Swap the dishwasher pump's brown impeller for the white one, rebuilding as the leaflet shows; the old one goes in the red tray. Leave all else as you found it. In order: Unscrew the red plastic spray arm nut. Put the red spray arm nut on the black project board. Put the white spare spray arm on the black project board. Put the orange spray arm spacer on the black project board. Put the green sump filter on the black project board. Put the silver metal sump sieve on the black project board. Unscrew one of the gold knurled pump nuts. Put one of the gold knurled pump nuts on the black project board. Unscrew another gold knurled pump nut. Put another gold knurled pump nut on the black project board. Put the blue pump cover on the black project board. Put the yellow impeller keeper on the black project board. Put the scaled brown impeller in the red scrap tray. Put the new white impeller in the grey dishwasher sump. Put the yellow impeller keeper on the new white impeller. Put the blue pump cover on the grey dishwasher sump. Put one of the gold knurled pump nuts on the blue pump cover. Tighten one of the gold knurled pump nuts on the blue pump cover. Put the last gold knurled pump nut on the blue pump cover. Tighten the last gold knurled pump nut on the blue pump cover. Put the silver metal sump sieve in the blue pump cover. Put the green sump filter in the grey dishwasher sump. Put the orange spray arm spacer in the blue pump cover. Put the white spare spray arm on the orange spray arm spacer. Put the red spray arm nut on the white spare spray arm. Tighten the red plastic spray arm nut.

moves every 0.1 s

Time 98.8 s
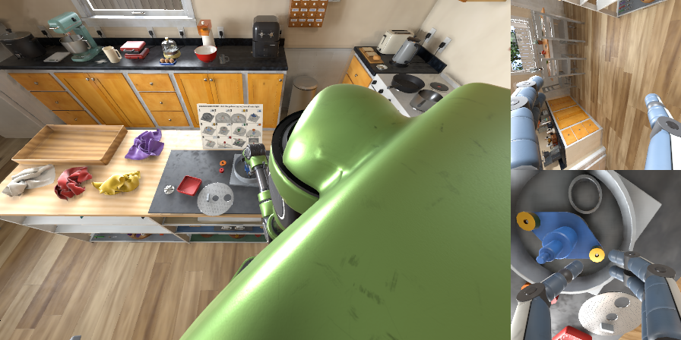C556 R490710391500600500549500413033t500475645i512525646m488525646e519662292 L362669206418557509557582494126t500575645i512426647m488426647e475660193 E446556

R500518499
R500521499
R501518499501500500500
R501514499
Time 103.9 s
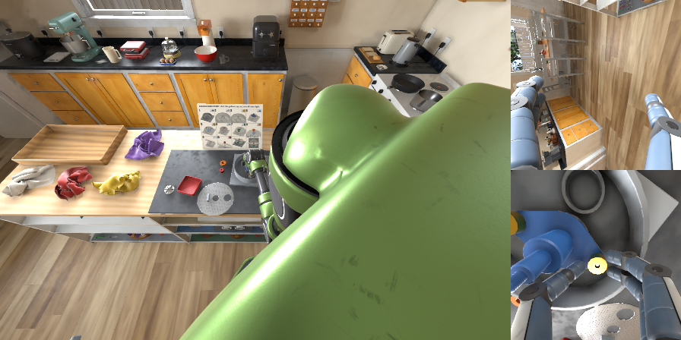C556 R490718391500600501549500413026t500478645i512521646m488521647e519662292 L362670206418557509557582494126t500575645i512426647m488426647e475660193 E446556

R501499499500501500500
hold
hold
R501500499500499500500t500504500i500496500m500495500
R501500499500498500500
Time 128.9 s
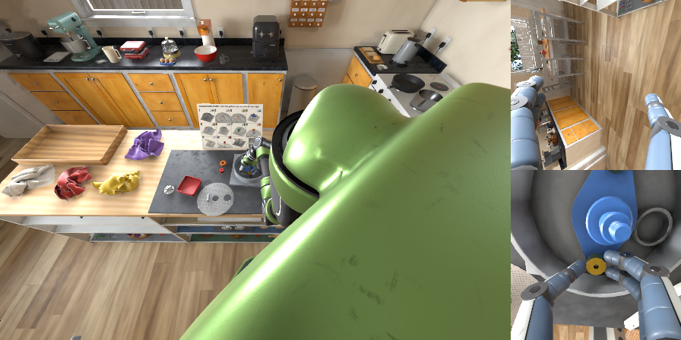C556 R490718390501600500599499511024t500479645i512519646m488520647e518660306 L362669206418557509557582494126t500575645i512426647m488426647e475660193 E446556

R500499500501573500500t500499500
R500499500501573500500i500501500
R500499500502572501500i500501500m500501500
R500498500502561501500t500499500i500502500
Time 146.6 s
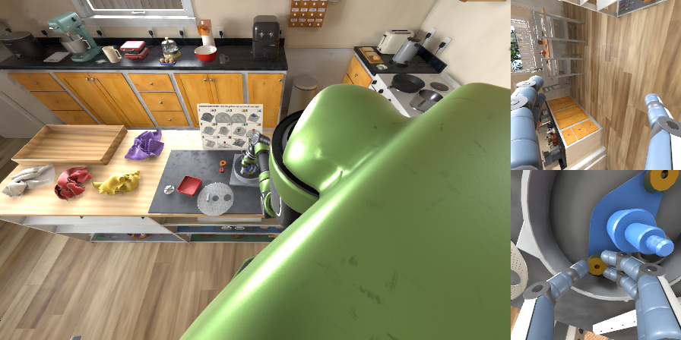C556 R489718390500600501583500556015t500483645i512515646m488516646e516657314 L362669206418557509557582494126t500575645i512426647m488426647e475660193 E446556

hold
R501499499500501500500t500503499i500498499m500498499
R501499499500503500500t500500499i500499500m500499500
R501499499500515500500t500499500i500501500m500501500
R500499499500533500500t500498500i500503500m500503500
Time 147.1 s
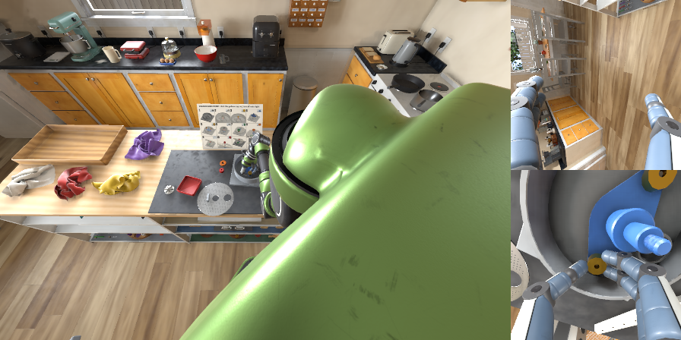C556 R490718390500600500584500555017t500482645i512516646m488516647e517658314 L362669206418557509557582494126t500575645i512426647m488426647e475660193 E446556

R500499499500552500500t500497500i500504500m500504500
R500499499500564500500
R500499499500570501500
R500499500501573501500i500502500m500502500
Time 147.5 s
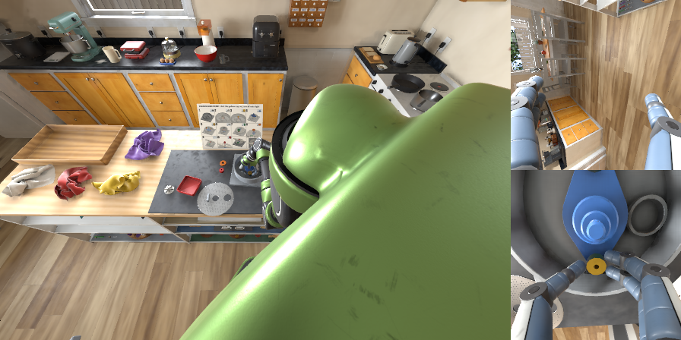C556 R490718390501600499600499491024t500479645i512520646m488520647e518660303 L362669206418557509557582494126t500575645i512426647m488426647e475660193 E446556

R501499500501573500500t500499500i500502500
R501499500501572500500
R500498501502561501500
R499498501503539501500
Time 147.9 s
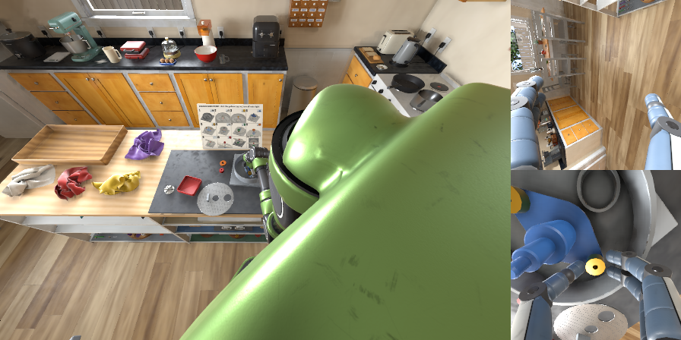C556 R490718391500600498563499422026t500478645i512521646m488522647e519662293 L362669206418557509557582494126t500575645i512426647m488426647e474661193 E446556

hold
R500499500501506500500
Rt500499501
hold
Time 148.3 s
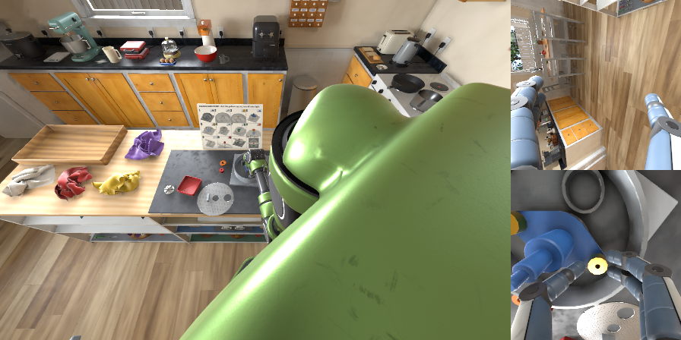C556 R490718391500600500549500413027t500477645i512522646m488522647e519662292 L362669206418557509557582494126t500575645i512426647m488426647e474661193 E446556

hold
Rt500504500i500497500m500496500
R501499499500498500500t500506500i500495500m500495500
R501499499500496500500t500506500m500495500
R501499499500495500500t500506500i500495500m500495500
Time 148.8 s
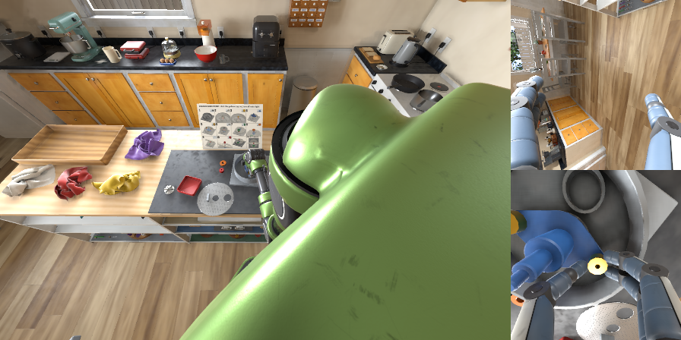C556 R490718391500600500550500414019t500482646i512518646m488518647e519662292 L362669206418557509557582494126t500575645i512426647m488426647e474661193 E446556

R501499499500493500500t500502499i500499500m500499499
R501499499500490500500t500504498i500498499m500496498
R501500498500478500500t500507497i500495498m500494498
R500499498500463500500t500509497i500494498m500493498
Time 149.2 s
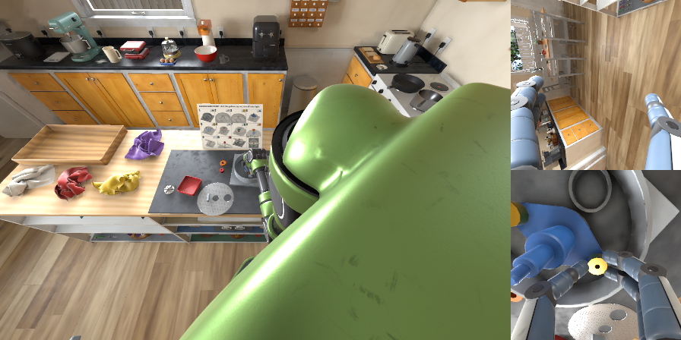C556 R490718391500600500560500420016t500483645i512516646m488517646e519662292 L362669206418557509557582494126t500575645i512426647m488426647e475660193 E446556

R500499498500447500500
R500499498500436500500t500510496m500493498
R500499498500430501500
R501499498500427501500
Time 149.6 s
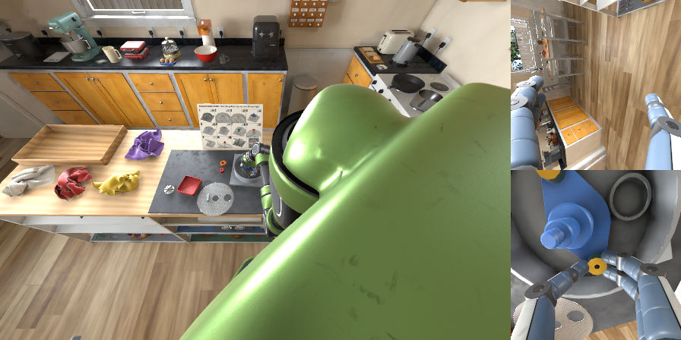C556 R490718390501600500596499473015t500483645i512515646m488516646e519661300 L362669206418557509557582494126t500575645i512426647m488426647e475660193 E446556

R501499498500426501500
R501499498500429501500
R501499498499449501500
hold
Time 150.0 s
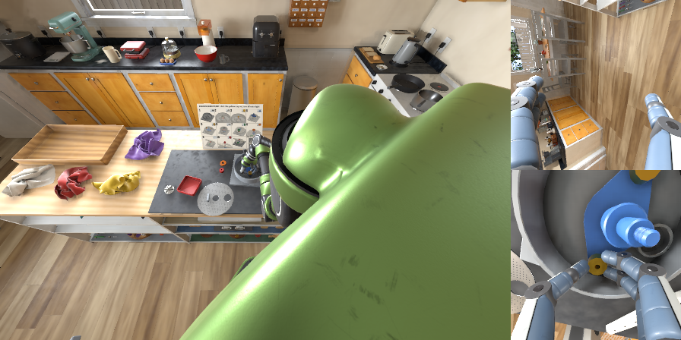C556 R490718390500600501588499548015t500484645i512516646m488516646e517658312 L362669206418557509557582494126t500575645i512426647m488426647e475660193 E446556

R501499499499489500500
hold
hold
Rt500508497m500494498
